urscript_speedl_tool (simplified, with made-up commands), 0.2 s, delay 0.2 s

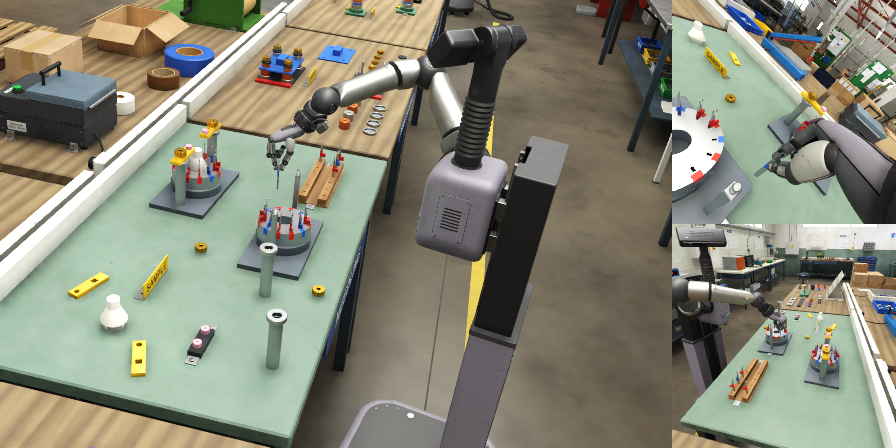R -51 843 1681, -3 97 -23, -100 -3 -1, 0, tips 12 32 104, 14 45 106, 6 37 61, -9 34 54. Base. Camera 1000, 6 51 86, 99 -11 0

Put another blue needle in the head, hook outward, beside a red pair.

speedl(in_tool([0.113, 0.051, 0.043, 0.25, 0.02, -1.09]), a=5)
rq_move(255)
set_thumb([0.000, 0.000, 0.000])
set_index([0.000, 0.000, 0.000])
set_middle([0.000, 0.000, 0.000])
set_ring([0.000, 0.000, 0.000])
set_base([0.000, 0.000, 0.00])
